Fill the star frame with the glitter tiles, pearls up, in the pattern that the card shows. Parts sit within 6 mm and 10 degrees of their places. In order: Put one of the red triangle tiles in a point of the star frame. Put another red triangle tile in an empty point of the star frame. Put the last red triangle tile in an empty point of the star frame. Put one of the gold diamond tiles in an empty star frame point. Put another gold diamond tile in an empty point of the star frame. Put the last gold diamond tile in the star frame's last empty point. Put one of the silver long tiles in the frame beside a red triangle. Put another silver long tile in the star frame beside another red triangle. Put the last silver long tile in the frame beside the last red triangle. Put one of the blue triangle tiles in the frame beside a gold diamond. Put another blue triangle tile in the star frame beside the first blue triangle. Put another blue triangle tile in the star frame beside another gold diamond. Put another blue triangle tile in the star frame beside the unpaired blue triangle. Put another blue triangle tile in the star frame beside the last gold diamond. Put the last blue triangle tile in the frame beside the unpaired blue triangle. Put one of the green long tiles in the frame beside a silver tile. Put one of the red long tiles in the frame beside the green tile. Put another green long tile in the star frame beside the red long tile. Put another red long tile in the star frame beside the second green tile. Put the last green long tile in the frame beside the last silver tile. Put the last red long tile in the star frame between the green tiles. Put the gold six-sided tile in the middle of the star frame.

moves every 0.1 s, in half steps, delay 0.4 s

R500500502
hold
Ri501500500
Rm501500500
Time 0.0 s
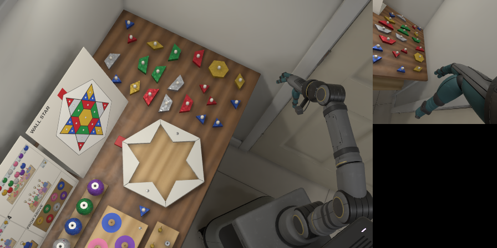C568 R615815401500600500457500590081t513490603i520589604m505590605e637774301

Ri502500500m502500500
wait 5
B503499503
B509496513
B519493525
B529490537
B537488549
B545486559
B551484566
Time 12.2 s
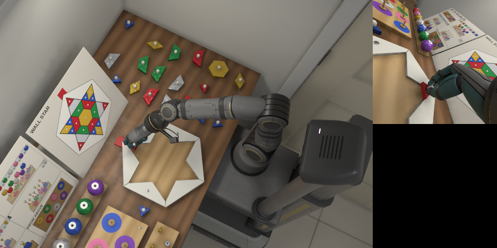C568 R491854365489599496407488465004t514531604i520547605m505548605e588775367

R496502503t498510497
hold
hold
hold
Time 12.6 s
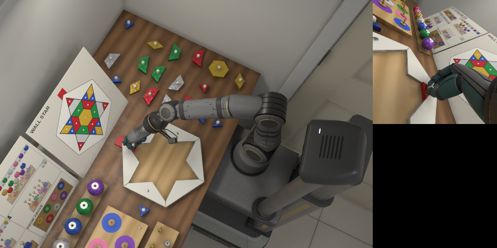C568 R490856365489599496407488465004t514531604i520547605m505548605e586775368

Rt499505498i499498499m500497499
Rt500500499i500500501m500499500
Rt500499500i500501500m500501500
R500500502t500499500i500502500m500502500
Rt500498500i500502499m500503500
R500498502t500498500i500503500m500503500
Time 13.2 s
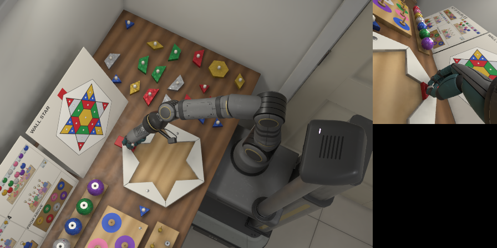C568 R490856365489599496407488465004t513531605i520547605m505548605e586775369

R500494502t499492500i500509500m500508500
R500488502i500508501
R500478502
R502470502i500502500
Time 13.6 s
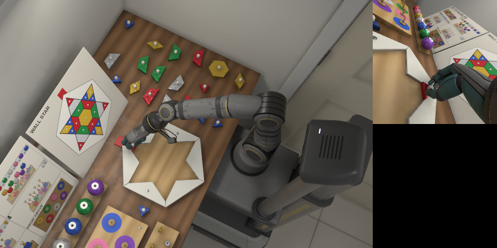C568 R490856365489599496407488465009t513528604i520549605m505550605e586775369

R509466505
R520468515
R544474532500500498500
R570480549502500496500
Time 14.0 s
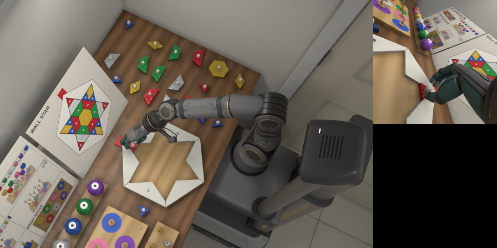C568 R490854365489599496407488465024t513521605i520558606m505557605e587775368

R599486567503502494500
R617492579503502494500
R628496586501502492500
R632498591501500492500
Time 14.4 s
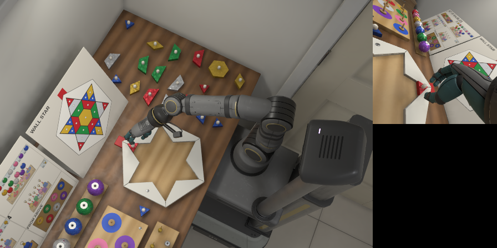C568 R495848369489599496407488465025t513521605i520558605m505558605e592774365

R634504591501500492500
R634508591503500492500
R632516589503502490500
R628522586
